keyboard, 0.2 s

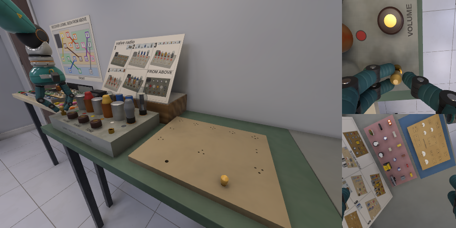R 384 -97 -241, 0 100 1, -66 -1 75, 126, tips 0 -75 146, 12 74 147, -12 74 147. L -425 164 455, 1 100 1, -59 1 -80, 9, tips 0 13 146, 12 -14 147, -12 -13 147. Base. Head 49 23. Camera 236, 0 39 92, 100 0 0

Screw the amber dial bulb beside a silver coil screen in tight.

L> e1 x9 thumb 0 -4 0 index 0 2 0 middle 0 3 0
